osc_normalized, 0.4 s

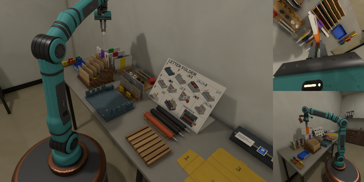R 577 268 365, 1 0 -100, -84 54 -1, 10. Camera -162 -809 802, 58 56 -59, 72 -69 6

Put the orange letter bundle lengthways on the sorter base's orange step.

[-0.273, -0.056, 0.002, 0.001, 0.003, 0.454, 1.00]
